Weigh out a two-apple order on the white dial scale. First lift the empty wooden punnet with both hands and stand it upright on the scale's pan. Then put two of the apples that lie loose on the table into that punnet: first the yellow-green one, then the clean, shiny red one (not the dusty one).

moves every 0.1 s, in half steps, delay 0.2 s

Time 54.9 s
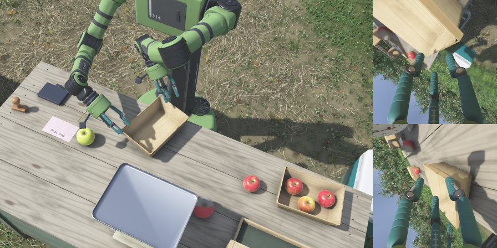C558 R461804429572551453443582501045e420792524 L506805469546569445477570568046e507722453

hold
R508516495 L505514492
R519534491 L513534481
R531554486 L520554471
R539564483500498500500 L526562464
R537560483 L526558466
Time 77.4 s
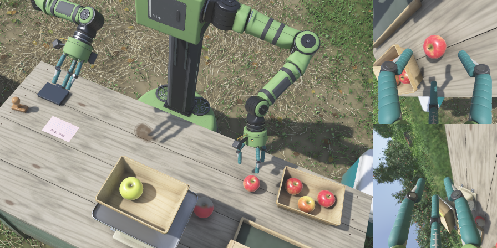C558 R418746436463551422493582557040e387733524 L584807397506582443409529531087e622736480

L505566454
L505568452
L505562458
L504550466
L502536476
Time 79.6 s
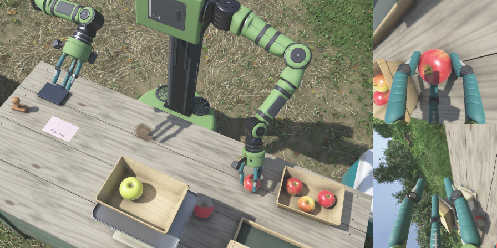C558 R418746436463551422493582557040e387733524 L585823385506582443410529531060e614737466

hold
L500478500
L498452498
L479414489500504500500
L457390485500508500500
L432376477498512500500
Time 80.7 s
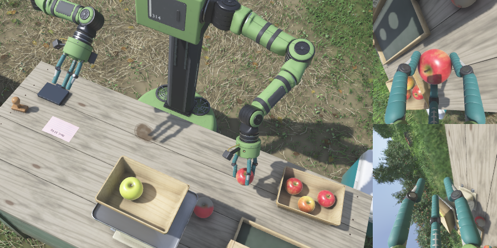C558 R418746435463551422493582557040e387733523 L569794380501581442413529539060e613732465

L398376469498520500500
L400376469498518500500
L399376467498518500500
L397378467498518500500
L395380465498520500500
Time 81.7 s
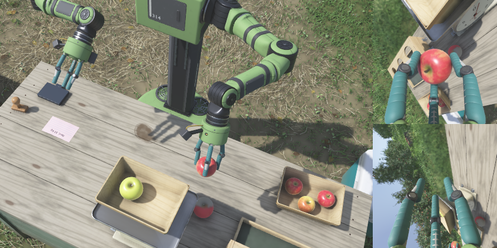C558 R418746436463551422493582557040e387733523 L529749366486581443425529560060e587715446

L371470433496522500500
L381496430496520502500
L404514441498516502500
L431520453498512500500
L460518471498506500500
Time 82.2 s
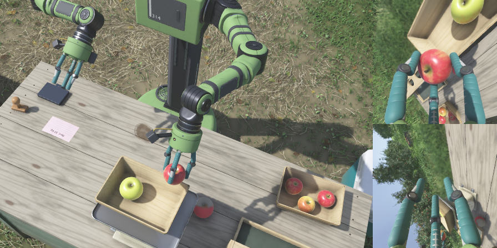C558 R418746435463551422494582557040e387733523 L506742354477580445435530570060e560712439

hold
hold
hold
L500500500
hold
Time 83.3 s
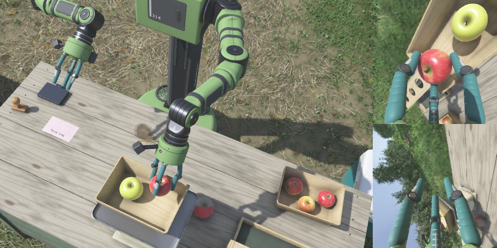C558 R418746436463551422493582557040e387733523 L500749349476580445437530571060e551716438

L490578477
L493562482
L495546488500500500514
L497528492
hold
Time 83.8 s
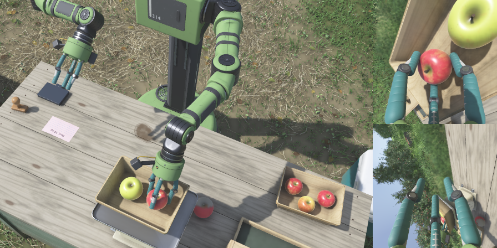C558 R418746435463551422493582557040e387733523 L498764344475579444437531571061e546724437

hold
hold
L500500500
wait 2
L502476506
L505448514
L512412521
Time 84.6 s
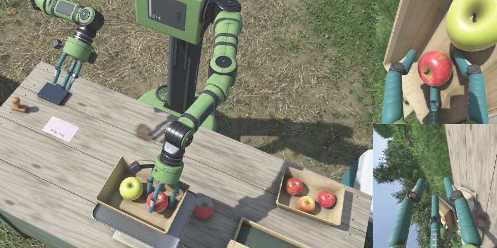C558 R418746435463551422493582557040e387733523 L497766344475579444437531571074e545725437

L514392533
L519396549
L527414566
L538436590
L550450609500500500528e632460529
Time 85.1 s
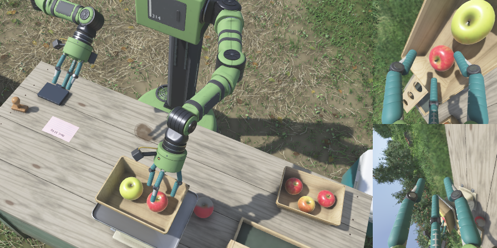C558 R418746436463551422493582557040e387733524 L500749349475579444437531571074e555715438

L554454615
L552456611
L540462591
L529472568
L517484541
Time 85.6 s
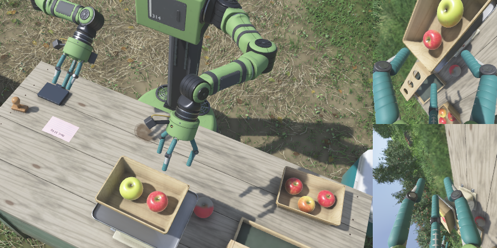C558 R418746436463551422493582557040e387733524 L509739369475579443437531571102e578709444

hold
hold
L500500502502500500500
hold
hold
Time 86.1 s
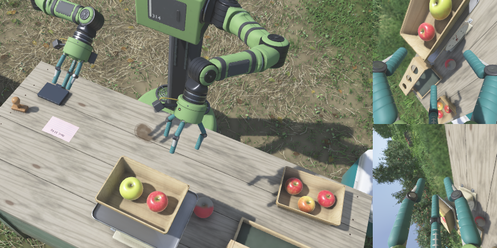C558 R418746435463551422493582557040e387733523 L512736376475579444437531571102e582709446

hold
hold
hold
hold
hold
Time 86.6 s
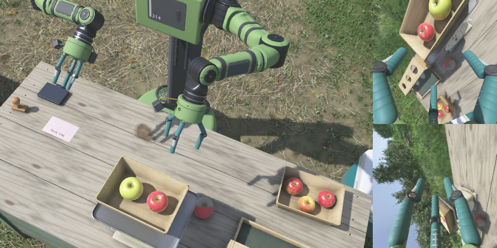C558 R418746435463551422493582557040e387733523 L512736376476579444437530571102e581708446

hold
hold
hold
hold
hold
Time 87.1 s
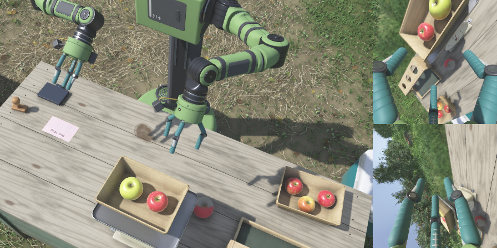C558 R418746435463551422493582557040e387733523 L512736376476579444437530571102e581708446

done
